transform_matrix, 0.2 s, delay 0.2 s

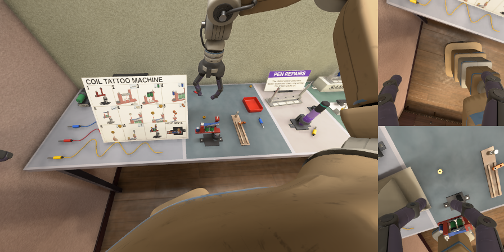R 443 -259 1010, 0 0 -100, -69 -72 0, 39, tips 0 -32 147, 0 23 147. L 283 299 1166, 0 0 -100, 0 -100 0, 126, tips 0 75 146, 0 -74 147. Base. Camera 89 -28 1357, 55 -23 -81, -38 -92 0
right matrix: 0.719 -0.695 -0.002 0.443 -0.695 -0.719 0.003 -0.259 -0.003 -0.001 -1.000 1.010; gripper: 0.039; thumb: 0.000 -0.032 0.147; index: 0.000 0.023 0.147
left matrix: 1.000 0.000 -0.001 0.283 0.000 -1.000 0.001 0.299 -0.001 -0.001 -1.000 1.166; gripper: 0.126; thumb: 0.000 0.075 0.146; index: 0.000 -0.074 0.147
base: 0.000 0.000 0.000

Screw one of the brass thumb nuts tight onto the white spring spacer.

right matrix: 0.908 -0.418 0.000 0.467 -0.418 -0.908 0.001 -0.275 0.000 -0.001 -1.000 0.985; gripper: 0.026; thumb: 0.000 -0.022 0.147; index: 0.000 0.021 0.147
left matrix: 1.000 0.000 -0.002 0.283 0.000 -1.000 0.002 0.299 -0.002 -0.002 -1.000 1.166
